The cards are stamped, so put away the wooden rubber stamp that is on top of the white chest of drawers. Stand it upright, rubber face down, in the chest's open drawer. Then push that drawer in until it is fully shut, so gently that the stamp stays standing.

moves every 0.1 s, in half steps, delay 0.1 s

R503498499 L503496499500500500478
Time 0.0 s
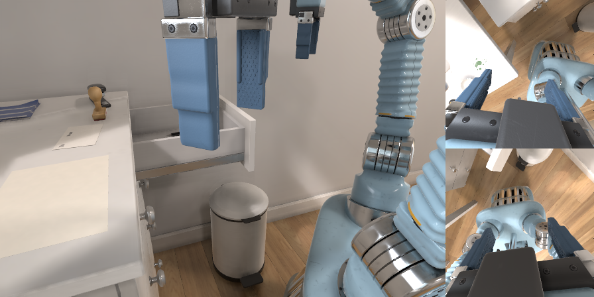C525 R549520418500600500544500590094e615503435 L499521303500600500544500590094e568503303

L495498511501500503500
L485498528501498505500
L471498555504496512500
L457498577506496518500
L449498595508494521500
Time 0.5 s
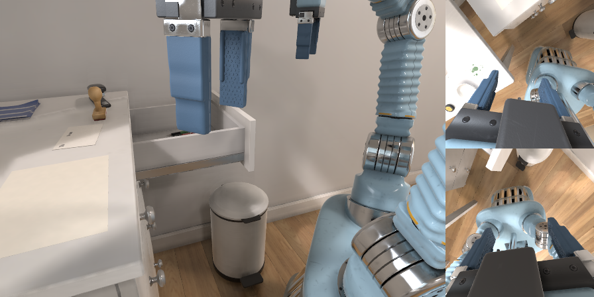C525 R549520418500600500544500590094e615503435 L495521310495600502542501591072e567503303

R502496501 L444500604508494521500
L443498606510494522500
L441498604509494524500
R503498499 L441496607509494524500
L441498607509494524500
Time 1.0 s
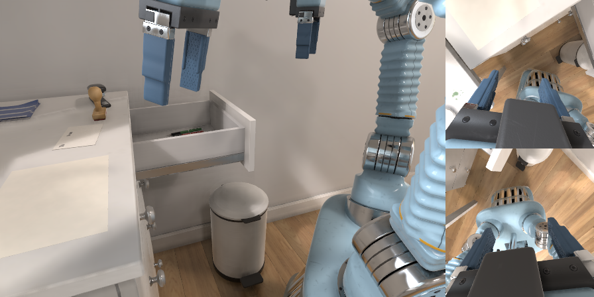C525 R549520418500600500544500590094e615503435 L480521335477597506537503593072e559503303

L440496606509494524500
L441496604509494524500
L440496606509494524500
L441496607510494525500
L441496607509494524500
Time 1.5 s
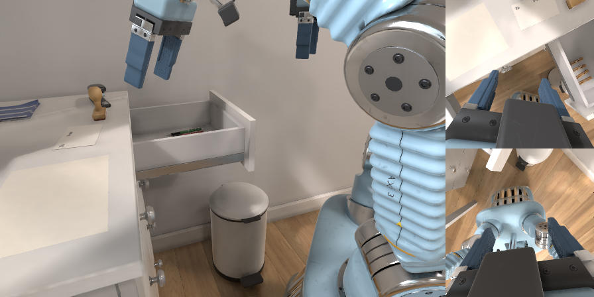C525 R549520418500600500544500590094e615503435 L464521364457589511531503595072e537508307

L441496604509494524500
L441496604509494524500
L441496604509494524500e442528568
L441498604509494524500e446530577
L437502602509494524500
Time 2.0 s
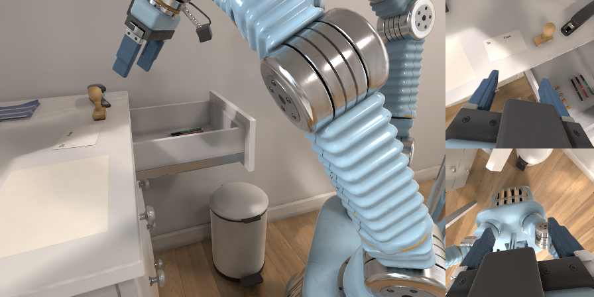C525 R549520418500600500544500590094e615503435 L450521387442580513525502597072e524513319

L434508593509494524500
L428520580508494526500
L433526553507494523500
L450524528506496518500
L470514510504498512500
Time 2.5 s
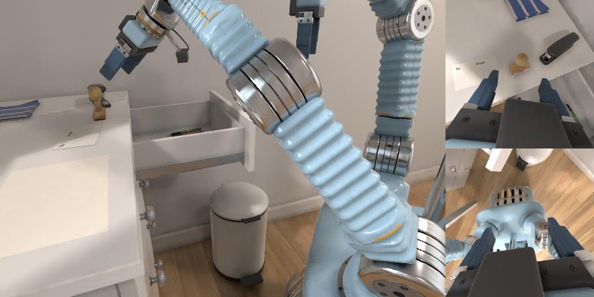C525 R549520418500600500544500590094e615503435 L434526406428567514520501598072e515520336

L486506503
hold
hold
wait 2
L502496497
L502494497
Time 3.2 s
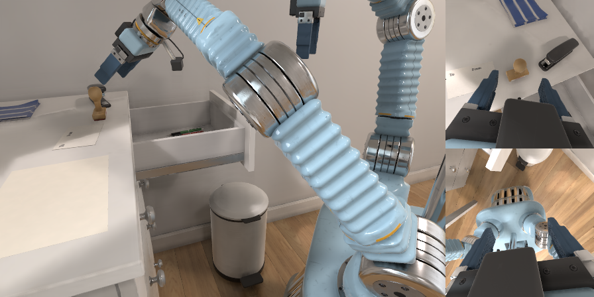C525 R549520418500600500544500590094e615503435 L431528407425564515519500598072e514521336

hold
hold
L503496499
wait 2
L495502501
L484512504
L468526506
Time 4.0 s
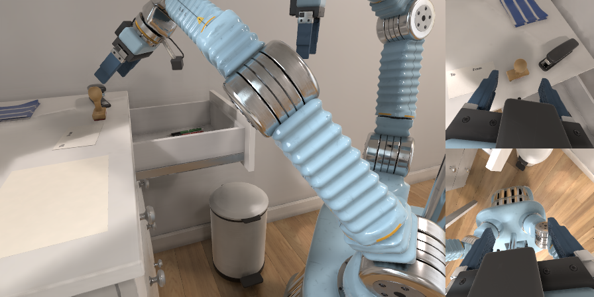C525 R549520418500600500544500590094e615503435 L431527407425564515519500598072e514521336

L454536510
L448542513
L448544513
L454536510
L465526507501498503460
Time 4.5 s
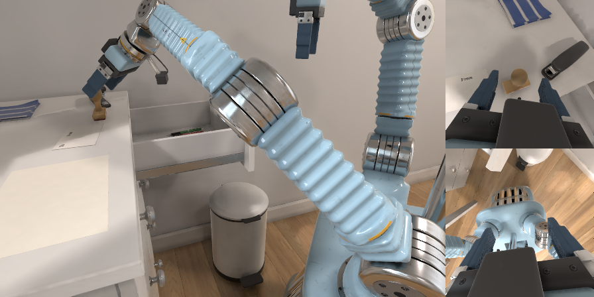C525 R549520418500600500544500590094e615503435 L418538410425565515519500598072e507529342

L481514505501500503460
L492504502500500500460
L498500499500500500460e492510502
L502498501500500500460
L503498499500500500469
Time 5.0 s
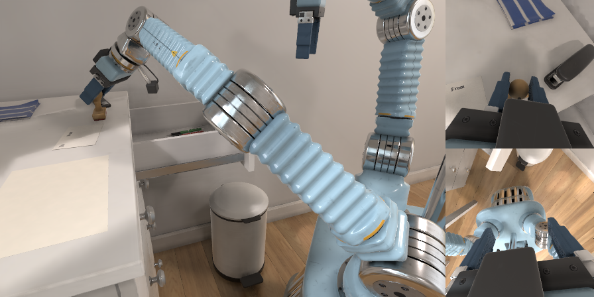C525 R549520418500600500544500590094e615503435 L414541411425564514519500598031e506531344

hold
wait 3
L506480501
L510462506
L528450519
L547458534
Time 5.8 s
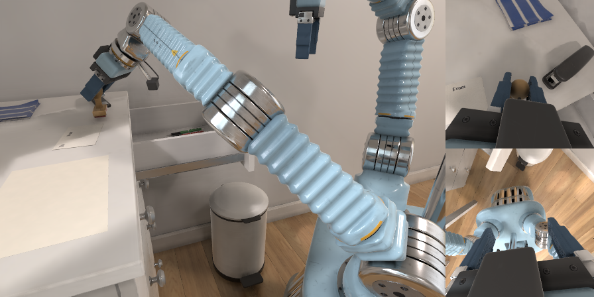C525 R549520418500600500544500590094e615503435 L416537412425565515519500598030e507531348

L569474552
L584490563
L590506567
L587518565
L567542551e504496500
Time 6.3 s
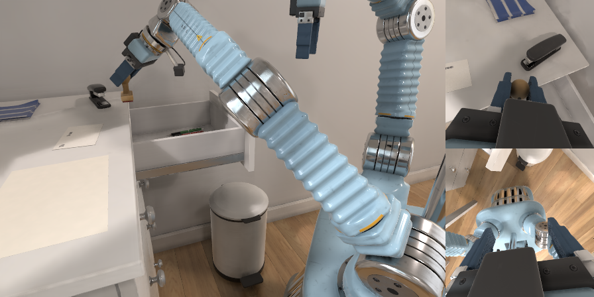C525 R549520418500600500544500590094e615503435 L432534424425564514519500598030e513527352

L546570533e489502487
L524594515
L511606505
L503610499
L501608498
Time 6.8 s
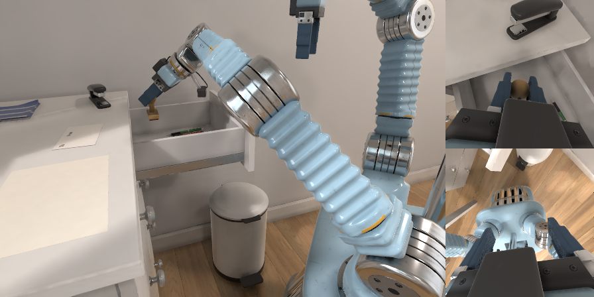C525 R549520418500600500544500590094e615503435 L442555432424564514519500598030e510527348

L501594498e477520491
L501576498
L501554498
L501534498
L501514498
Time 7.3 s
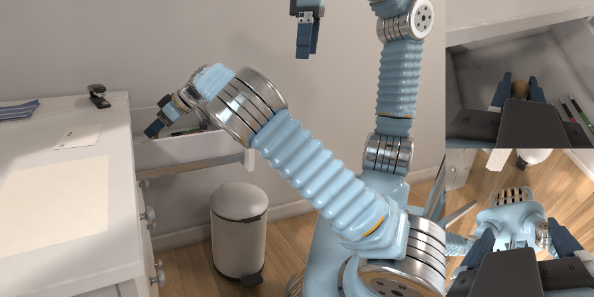C525 R549520418500600500544500590094e615503435 L442575432425564514519500598030e507530347

L503504499
hold
hold
hold
L500498500
L500504500
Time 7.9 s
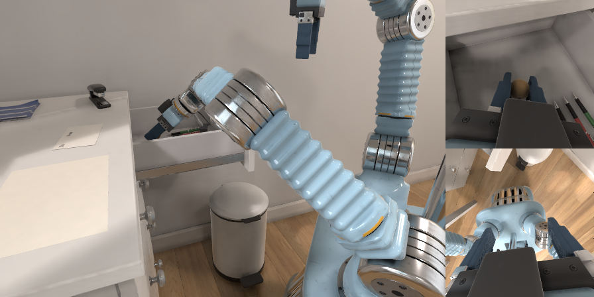C525 R549520418500600500544500590094e615503435 L442577432425564514519500598030e507531347

L501508498
L501508498
L501506498
L503506499
L501496498
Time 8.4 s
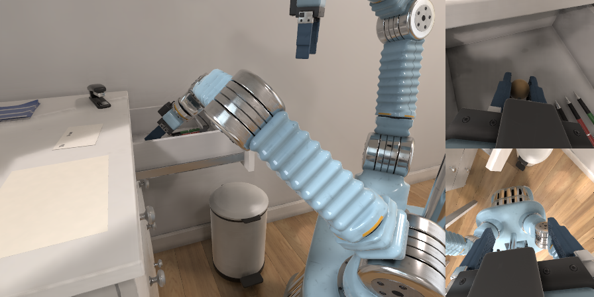C525 R549520418500600500544500590094e615503435 L442579432425564515519500598030e506531347

hold
hold
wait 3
L503496499500500500540
L503496499502500501540
L503496499502500501540
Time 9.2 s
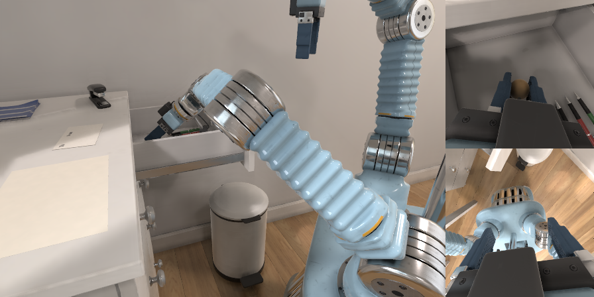C525 R549520418500600500544500590094e615503435 L442579432425564514519500598038e506531347

L501496498500500500526
hold
hold
hold
hold
R491502515501498503478 L505478499
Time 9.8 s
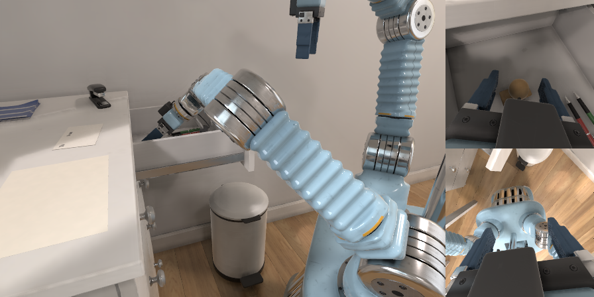C525 R549520418500600500544500590094e615503435 L442579432425564515519500598072e506531347

R478506536500494507500 L511454497
R464514562501490510500 L519420495
R453518581501488514500 L526398492
R443522594501486517500 L535388484
R439522599501484517500 L544390473500500500522e530464474
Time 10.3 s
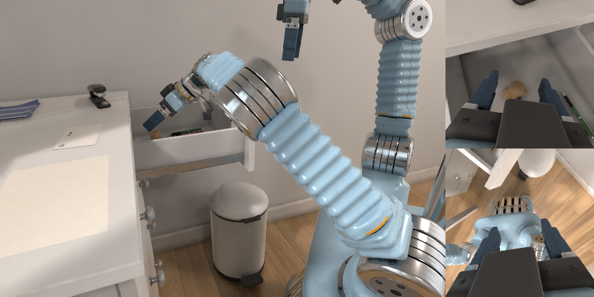C525 R540524431493600500537503593072e615503437 L446563431425564515519500598072e510527346

R439522599501484517500 L554410451e532460452
R439524596503484518500 L563432431
R442534596503484518500 L570452416
R444544588504484521500 L574462409
R453552572503482523500 L575468405
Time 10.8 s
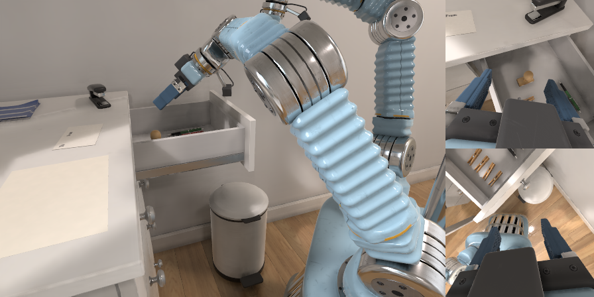C525 R525531455479598498523507597072e610503437 L461545417425564515519500598094e520515332

R464556548503480525500 L575470405
R473560533503476530500 L574472407
R479564520502474532500 L568474415
R485572509502472532500 L555478433
R487578502502472532500 L539486451
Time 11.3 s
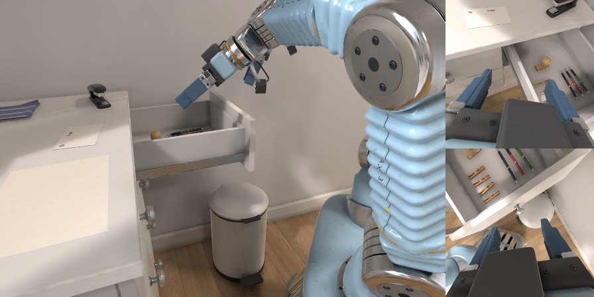C525 R517549466457590493499508600072e617506444 L480537394424564515520500598094e547504308

R490584496502472532500 L518494474
R491584492502472532500 L506496490
R484578488502472532500e515510518 L501498498500500500500
R474566484501472529500 L501498498
R465544481502478524500
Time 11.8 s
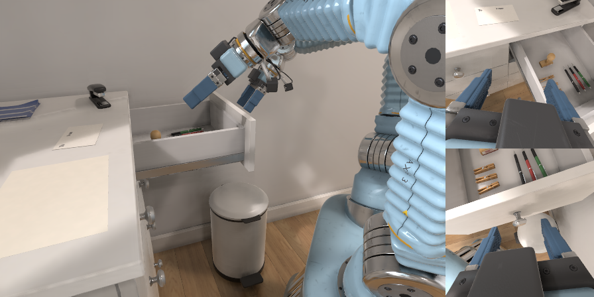C525 R512570464438576480473503596072e622508448 L482537391425564515519500598094e551504306

R465522484502484520500
R477506488
hold
hold
hold
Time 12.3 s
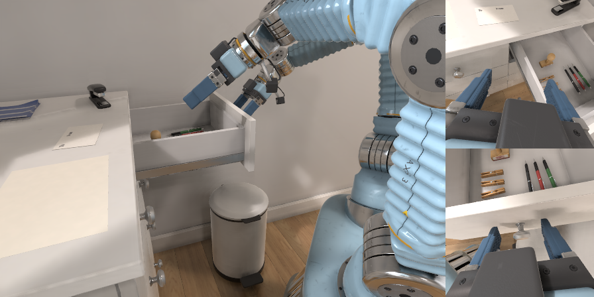C525 R507573463434571476467500594072e615506444 L482537391425564515519500598094e551504306

R501498498
R499498497
R491496495
R482496491
R472496488
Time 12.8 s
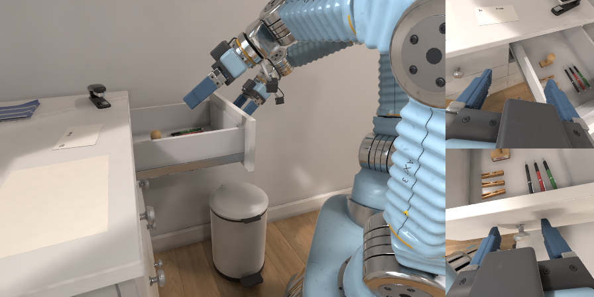C525 R506573462433571476466500594072e614505443 L482537391425564515519500598094e551504306

R466498486
R453496481e439492462
R441496478e428496461
R428496472e421500461
R420496470e419508464
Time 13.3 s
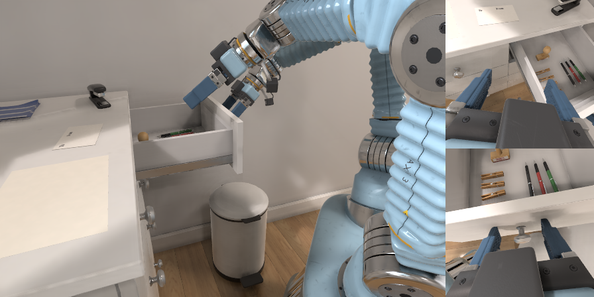C525 R495573458434571476467500594072e602504436 L482537391425564515519500598094e551504306

R417496468e418512466
R415496467e421518468
R415496467e423520472
R417496468501500503500e427524474
R417496468e427528474
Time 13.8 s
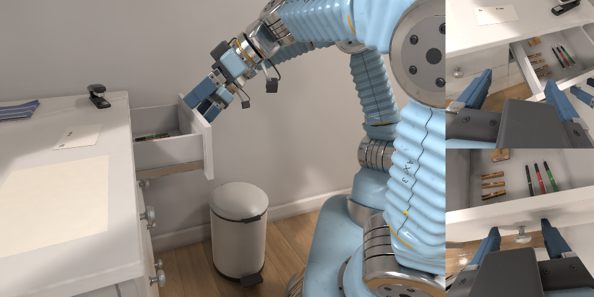C525 R475573451434571476467501594072e582507428 L482537391425564515519500598094e551504306

R414496468
R414496468
R415494467
R417494468
R417494468
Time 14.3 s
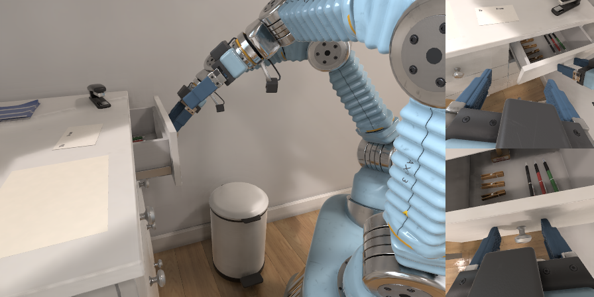C525 R453573443433571477467500594072e564515422 L482537390425564515519500598094e551504306

R420496470
R425496473
R435496476
R449496480
R463496484
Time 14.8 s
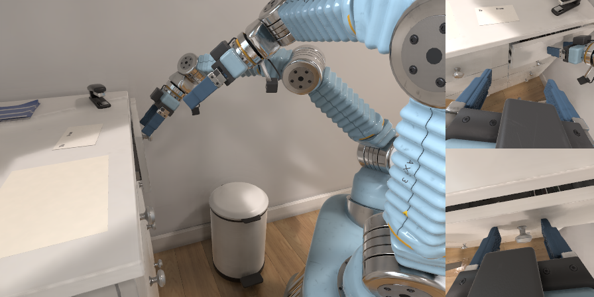C525 R434573436433571477467500594072e547530420 L482537390425564515519500598094e551504306

R472496488
R480496490
R485496493
R494496499
hold
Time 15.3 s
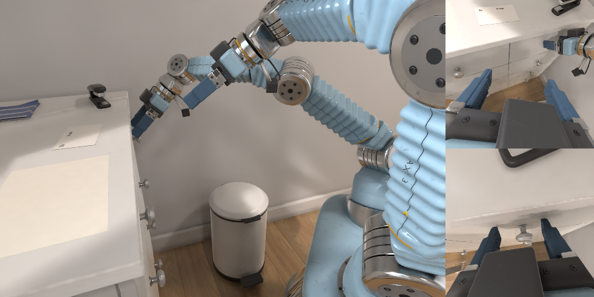C525 R428573434433571476467500594072e543535421 L482537390425564515519500598094e551504306

R502496501
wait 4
R502494501
R503492502
hold
R503496499
